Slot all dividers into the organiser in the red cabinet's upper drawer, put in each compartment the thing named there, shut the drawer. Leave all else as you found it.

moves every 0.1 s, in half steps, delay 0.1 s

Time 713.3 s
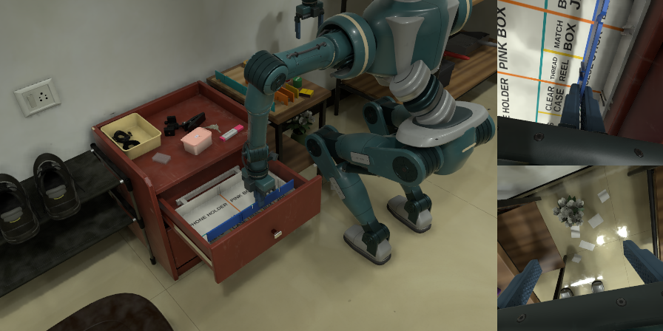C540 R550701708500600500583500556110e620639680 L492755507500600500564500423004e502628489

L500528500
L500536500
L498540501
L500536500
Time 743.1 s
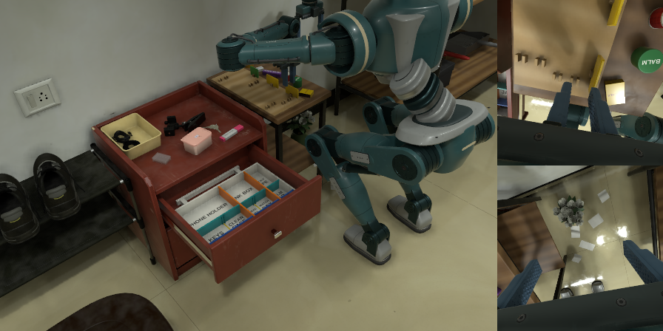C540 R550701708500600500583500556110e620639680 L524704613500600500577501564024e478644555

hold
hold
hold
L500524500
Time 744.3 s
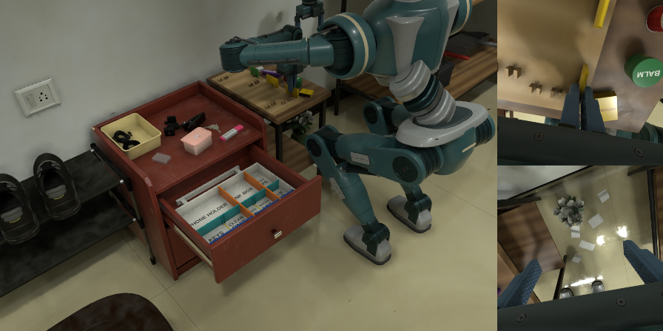C540 R551701708500600500583500556110e620639680 L526715617500600500577500564004e479649560

L500496500
L500472500
L498448496
L482442478
L461454457
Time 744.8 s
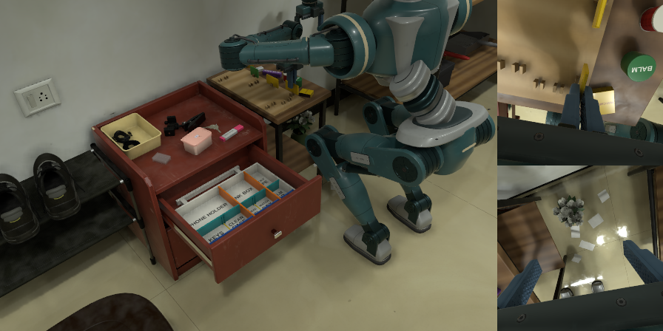C540 R550701708500600500583500556110e620639680 L526711617500600500577500564004e479647559

L441482432
L426512417500500500500e498494369
L419526407e510494358
L419528407e523492365
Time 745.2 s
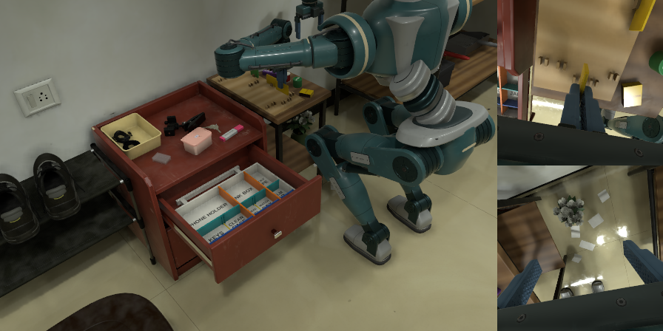C540 R550701708500600500583500556110e620639680 L514705603500600501576499564004e478644538

L421530406
L422530405
L428534403
L431538401
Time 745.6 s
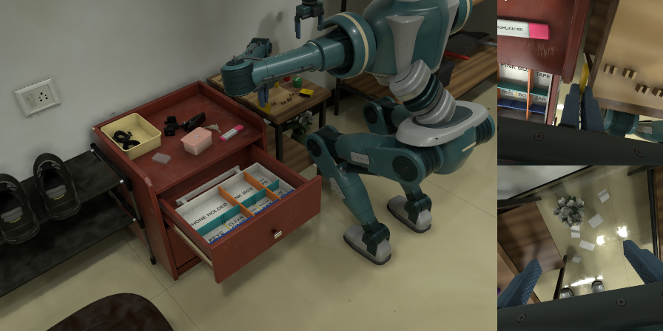C540 R550701708500600500583500556110e620639680 L497711583500600501577499564004e485642510

L439540399
L443544397e554486428
L449546396e554488439
L455548395
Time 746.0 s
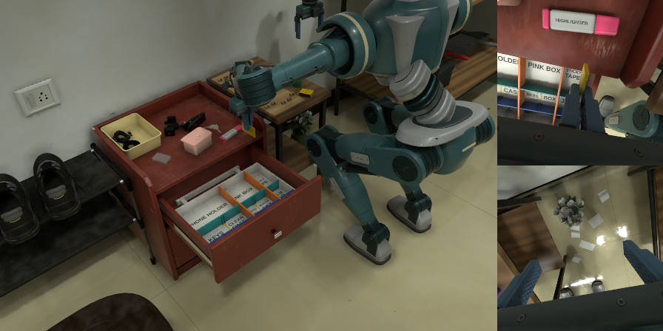C540 R551701708500600500583500556110e620639680 L484720561500600500576499564004e497639492

L463550388
L467550388
L472548388e537486471
L475550386e532494476
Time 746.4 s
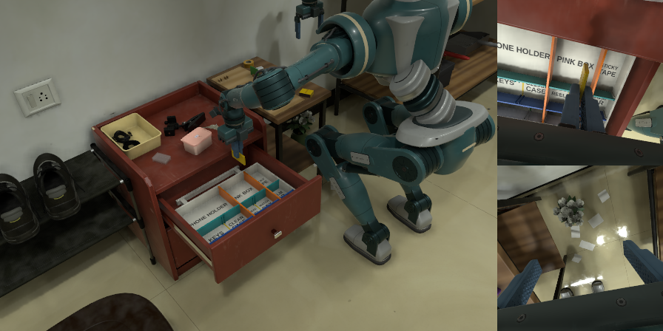C540 R550701708500600500583500556110e620639680 L475731538500600501576499564004e507635483

L476550388
L476550388
L476548388
L478546399e503520496
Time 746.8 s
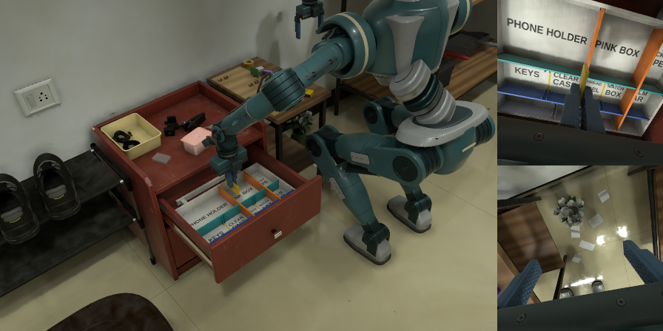C540 R551701708500600500583500556110e620639680 L470742513500600501576499565004e512635480

L485546429
L490542460
L496524484
L500508496
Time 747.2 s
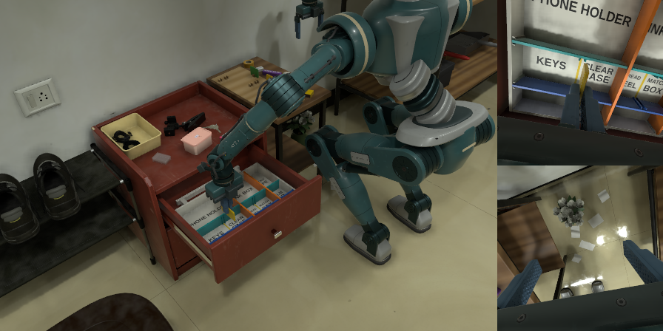C540 R550701708500600500583500556110e620639680 L467752497500600501576499565004e511639480

hold
hold
L500510504
L500520504
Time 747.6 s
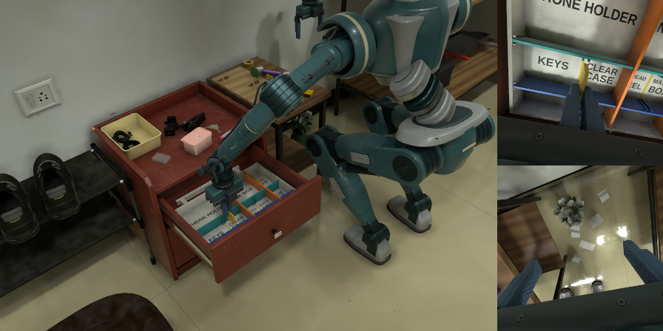C540 R551701708500600500583500556110e620639680 L467753496500600501576500565004e510639480

L499522503
L498520501
L500528500
L501538502e464510530
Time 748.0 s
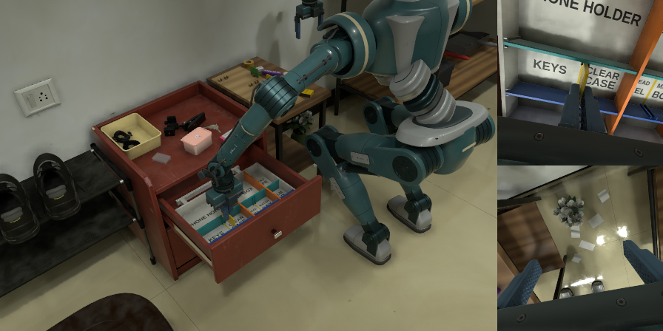C540 R550701708500600500583500556110e620639680 L467758497500600501576499565004e507641483

L501540502e447502549
L500536500e444500557
L500522500e464502539
hold
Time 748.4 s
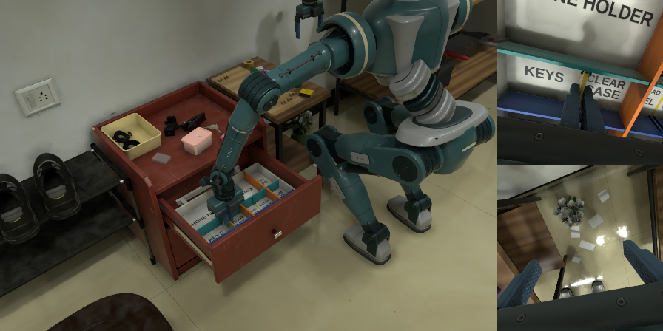C540 R550701708500600500583500556110e620639680 L467766497500600501576499565005e497642492

hold
hold
L500502500
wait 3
L500500500
hold
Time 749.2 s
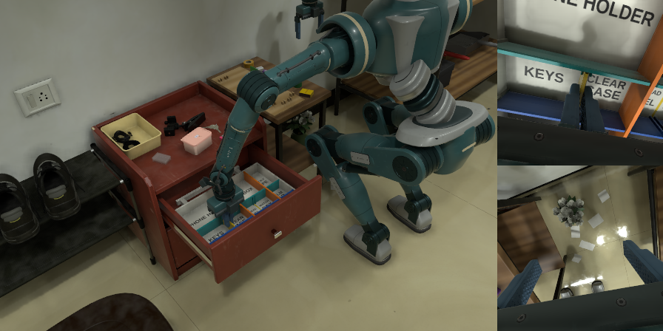C540 R551701708500600500583500556110e620639680 L467766497500600501576499565004e496642493

hold
hold
L500500500500500500513
hold
hold
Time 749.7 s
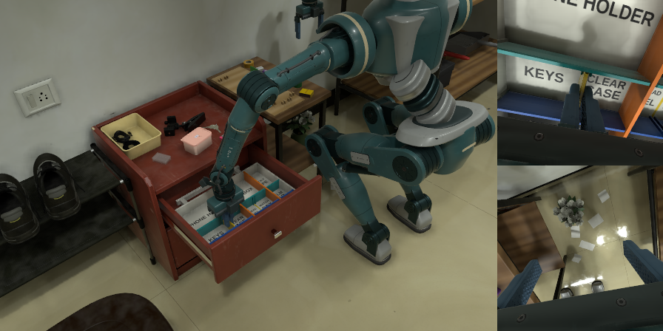C540 R550701708500600500583500556110e620639680 L467766497500600501576499565009e496642493

hold
L500496500
L502474499
L506450508500500500507
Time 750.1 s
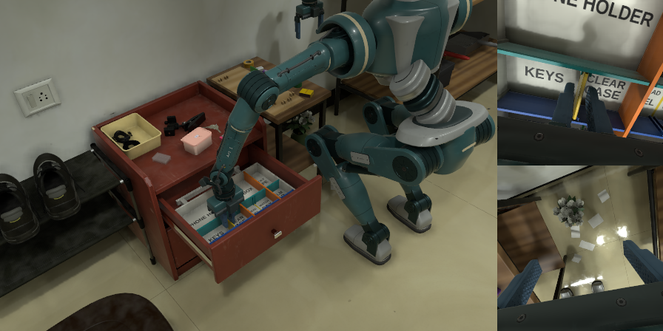C540 R550701708500600500583500556110e620639680 L467765497500600501576499565017e496642493

L515436542e524450481
L525436580e515450490
L532440603
L533442612
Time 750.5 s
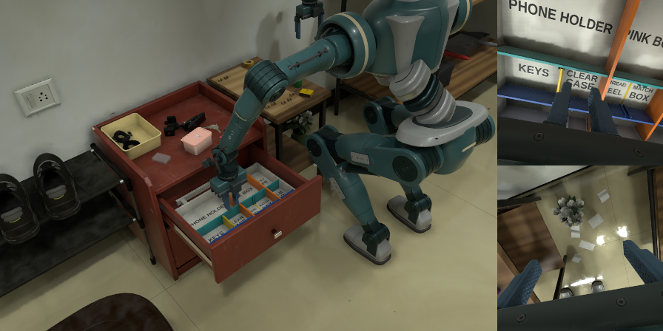C540 R551701708500600500583500556110e620639680 L470751508500600500576500564024e502633488

L534442615
L533442614
L533442614
L535446613
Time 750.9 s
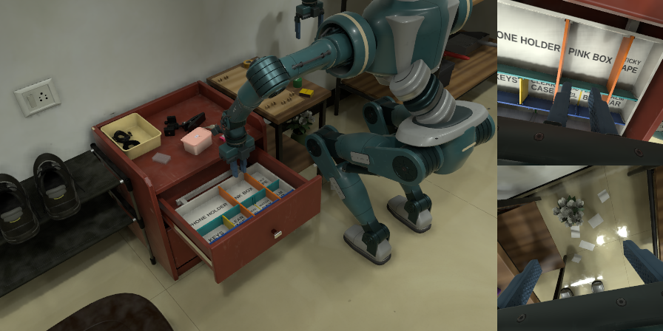C540 R551701708500600500583500556110e620639680 L477738533499600500577501564024e503630487

L535446613
L534446611
L533448614
L534452615
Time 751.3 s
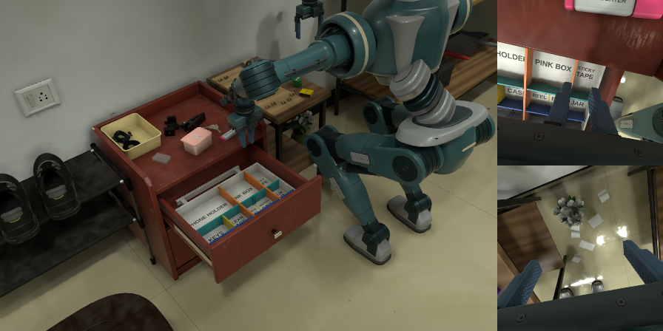C540 R551701708500600500583500556110e620639680 L483728554499600500577500564024e498634492

L535454617
L536458619
L536464619
L536466619e456536617
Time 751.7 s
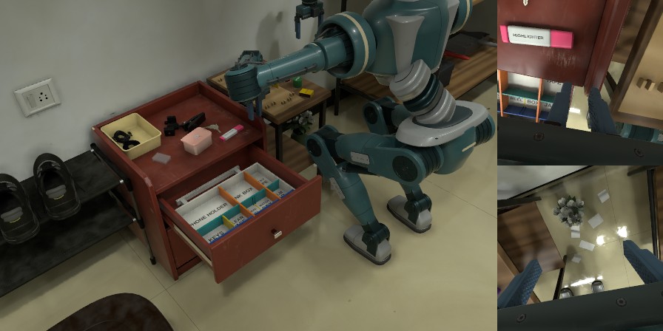C540 R550701708500600500583500556110e620639680 L492717582500600500577500564024e487643507

L536470619
L537472621
L540474622
L537472621
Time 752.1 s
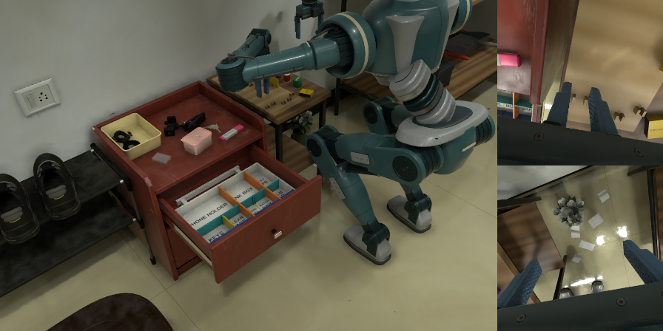C540 R550701708500600500583500556110e620639680 L500710608500600500577500564024e479651534

L536474619
L534476611e517494616
L528482587e519490590
L517488557e515498553
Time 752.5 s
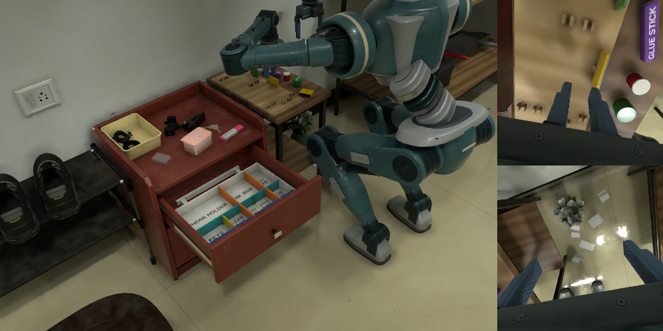C540 R551701708500600500583500556110e620639680 L507705633500600500577500564024e480652561

L508494528502502499500
hold
hold
L498504501
L498524501
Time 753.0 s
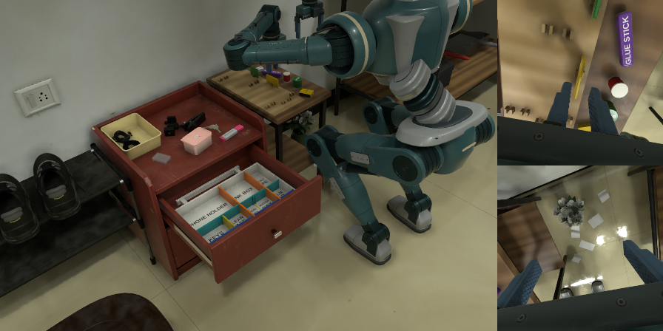C540 R550701708500600500583500556110e620639680 L509703638500600500577500564024e482652568

L498546501500498500500
L500554500
L500548500501500502476
L500530500
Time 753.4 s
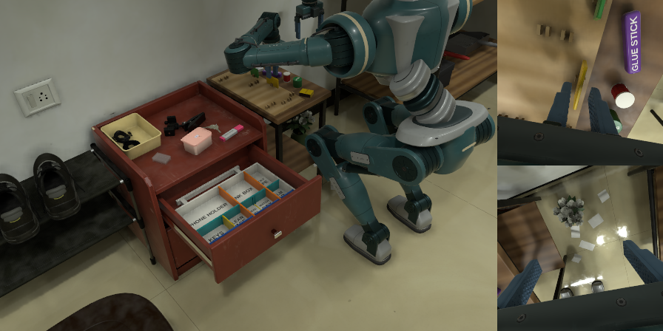C540 R550701708500600500583500556110e620639680 L508711638500600500577500564024e483656568

hold
hold
hold
hold
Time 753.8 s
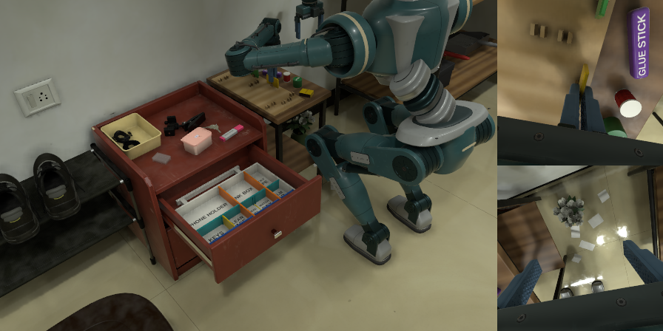C540 R550701708500600500583500556110e620639680 L508715638500600500577500564004e483657568

L500494500
L500472500
L498448496
L489440472
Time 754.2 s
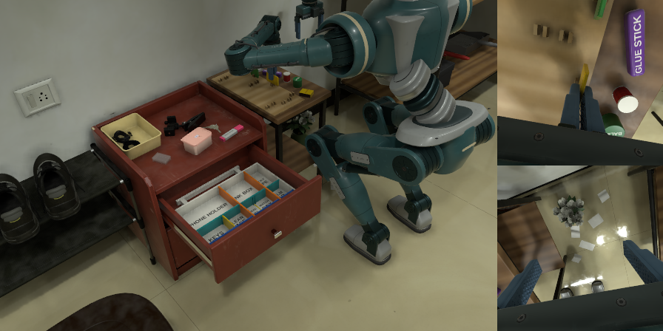C540 R550701708500600500583500556110e620639680 L508711638500600501577500564004e483656568

L480452441
L470482410e476480408
L462510391
L458524379
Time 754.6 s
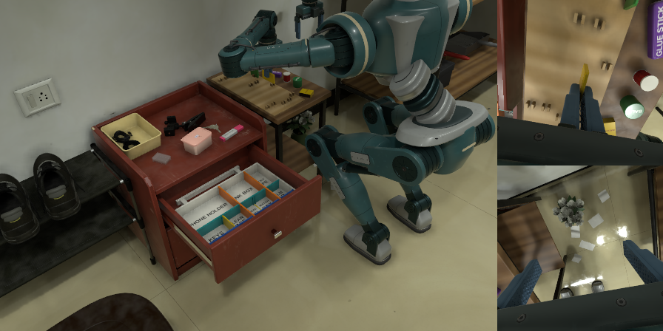C540 R551701708500600500583500556110e620639680 L503704624499600501577500564004e479652556

L458526379
L459526381
L459526381
L458528379
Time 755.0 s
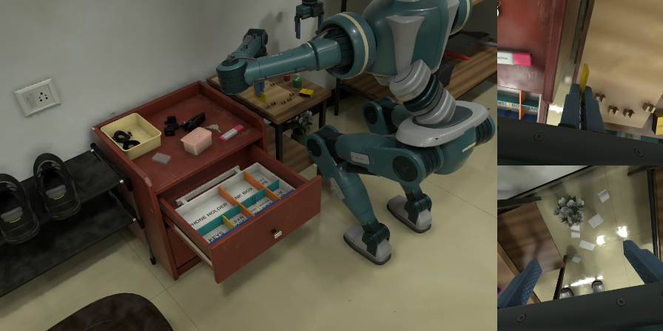C540 R550701708500600500583500556110e620639680 L495710598500600501577500564004e479649528

L459532381
L460536383499498498500
L462540382
L466546382
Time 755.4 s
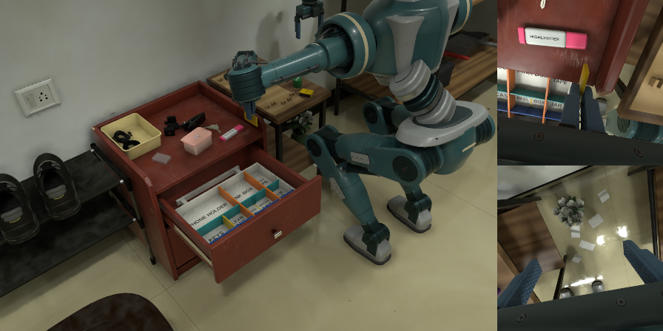C540 R551701708500600500583500556110e620639680 L486717572500600501576499565004e489641503

L475552384e553462438
L490558388e547468452
L505562391e540470465
L521568391e531472477
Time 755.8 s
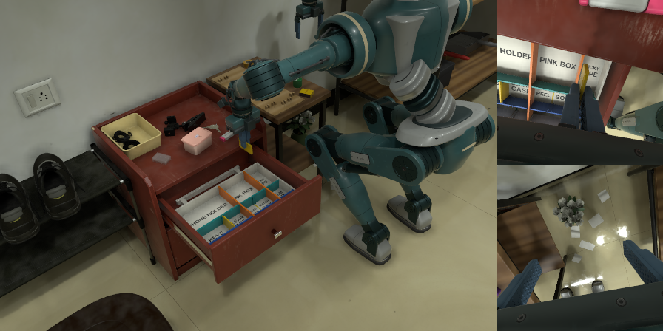C540 R550701708500600500583500556110e620639680 L482729547500600501576499565004e500632489

L529570398e521478484
L536572402e511488492
L537570408e502498499
L527562436e493512504
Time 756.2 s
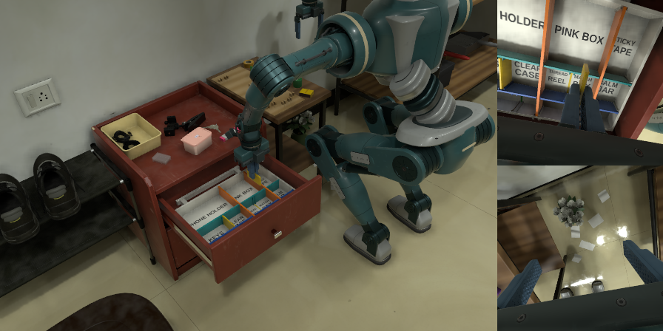C540 R550701708500600500583500556110e620639680 L489744525500600501576499565004e505628485

L515552465e482518512
L505530488
hold
hold
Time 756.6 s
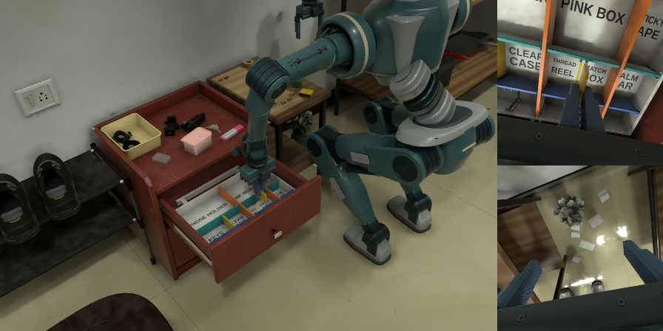C540 R550701708500600500583500556110e620639680 L492753518500600501576499565004e503631487

hold
L500500500
L500502500501500502500
L499510498
L498518496
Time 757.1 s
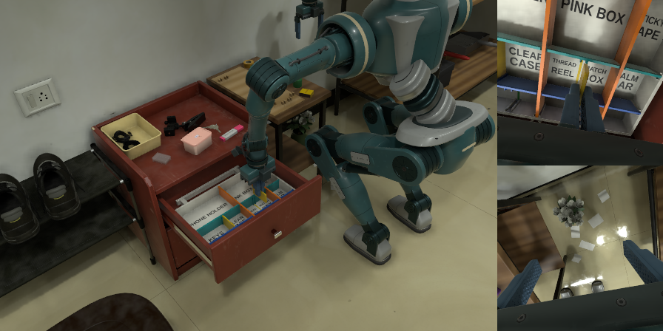C540 R551701708500600500583500556110e620639680 L492753518499600501576500565004e503631487

L498520496
L499520498
L500528500
L500538500
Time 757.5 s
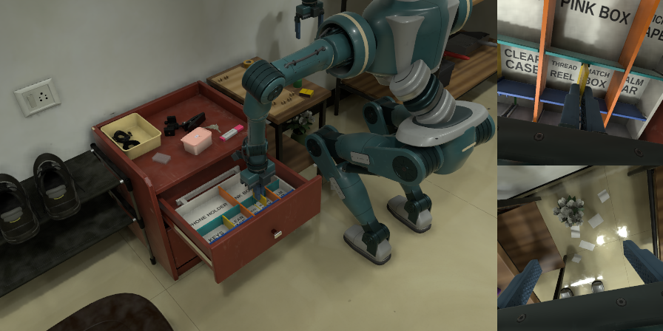C540 R550701708500600500583500556110e620639680 L492757518500600501576500565004e500634489

L498540501e470528534
L500536500e473524535
L502522499
hold
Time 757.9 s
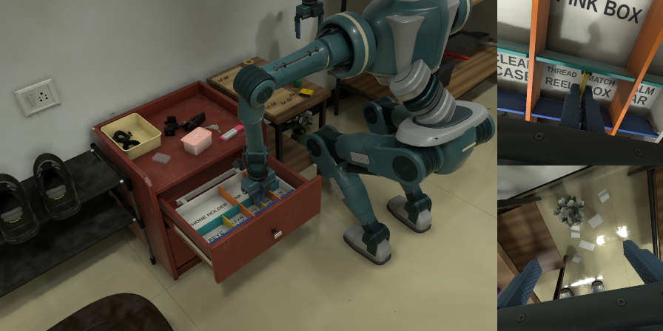C540 R551701708500600500583500556110e620639680 L492766518499600501576500565005e494639496

L500504500
hold
L500500500
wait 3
L500500500500500500513
hold
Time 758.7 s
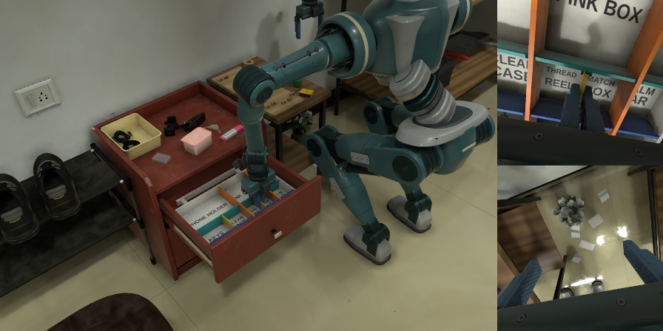C540 R551701708500600500583500556110e620639680 L492766518499600501576500565004e494639496

hold
hold
hold
L500482500
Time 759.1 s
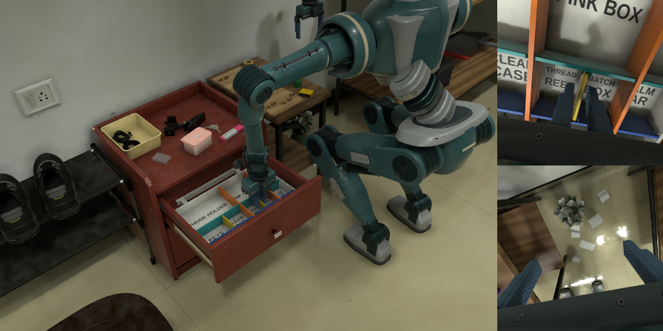C540 R550701708500600500583500556110e620639680 L492766518499600501576500565017e494639496

L500456500
L500432509
L499418523500500500507
L500416552
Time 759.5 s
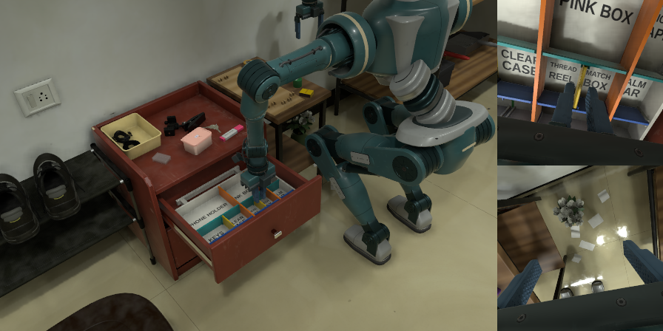C540 R550701708500600500583500556110e620639680 L492757519499600501576500565017e498633491

L500420581
L499426596
L500428598
L500428602
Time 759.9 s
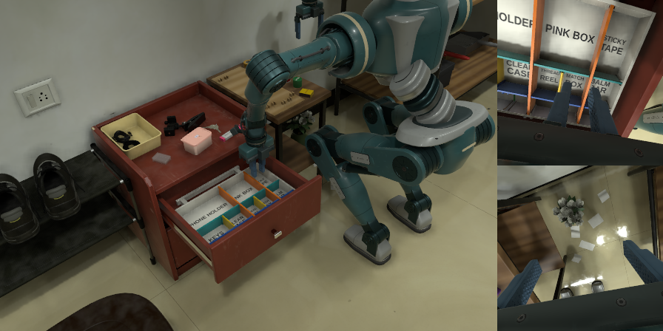C540 R551701708500600500583500556110e620639680 L491740534499600501576500565024e503626488

L500428602
L499432605
L501438608
L501446613
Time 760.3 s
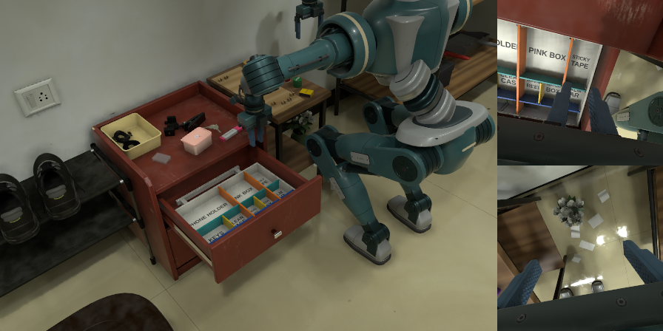C540 R551701708500600500583500556110e620639680 L491724555499600501576500565024e499631491

L499452614
L500460615500502500500
L500468618
L501476620500500500500e455546615
